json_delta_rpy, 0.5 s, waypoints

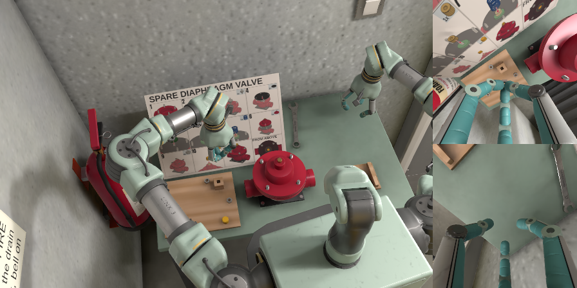R 581 -381 109, 5 10 -99, 98 18 6, 47, tips 0 -31 147, 27 16 146, -27 16 147. L 515 117 186, 0 0 -100, -24 -97 0, 3, tips 0 8 145, 9 -5 145, -9 -5 145. Camera -220 238 1307, 57 -9 -82, -29 -95 -10

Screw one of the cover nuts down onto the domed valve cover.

{"right": {"position": {"x": 0.0, "y": 0.1, "z": 0.1}, "thumb": {"thumb_x": 0.0, "thumb_y": 0.6, "thumb_z": -0.6}, "index": {"index_x": 0.1, "index_y": 0.0, "index_z": 0.0}, "middle": {"middle_x": -0.1, "middle_y": 0.6, "middle_z": -0.1}}, "left": {"position": {"x": -27.1, "y": -114.8, "z": -9.8}, "rotation": {"roll": -0.1, "pitch": 0.0, "yaw": 16.8}, "grip": 0.00, "thumb": {"thumb_x": 0.0, "thumb_y": -2.0, "thumb_z": -1.0}, "index": {"index_x": -4.0, "index_y": 2.0, "index_z": -2.0}, "middle": {"middle_x": 4.0, "middle_y": 2.0, "middle_z": -2.0}}}
